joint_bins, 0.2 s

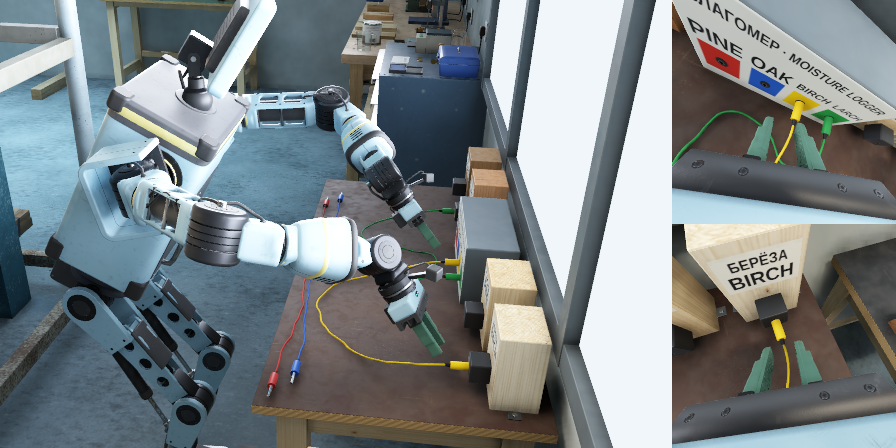R joints 132 51 -119 86 -116 51 55, 685 -403 90, 59 -18 -78, -14 -98 12, 30. L joints 124 14 -108 80 -121 56 95, 685 24 90, 64 -11 -76, 14 -96 25, 30. Torso joints 390. Base. Camera 598 -1494 879, -9 89 -45, 99 11 2

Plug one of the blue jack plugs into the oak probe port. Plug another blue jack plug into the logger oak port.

133 135 127 155 111 156 173 71 138 141 120 162 120 156 167 71 128 128 128 128
